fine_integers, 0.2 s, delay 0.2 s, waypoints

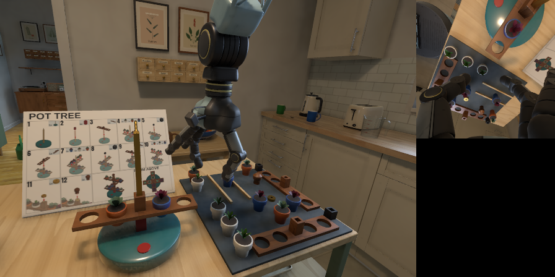R 657 81 178, 5 -1 -100, 97 26 4, 64, tips 0 -45 176, 30 125 157, 0 42 178, -30 124 157. Camera 285 389 399, 75 -59 -29, -60 -80 5
65719,8136,17841,18846,24548,275,6361,0,-4463,17591,3034,12453,15715,0,4228,17841,-3034,12425,15703

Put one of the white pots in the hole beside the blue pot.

65945,5607,13900,17980,25414,599,6370,0,-4533,17598,3034,12389,15720,0,4262,17846,-3034,12361,15708
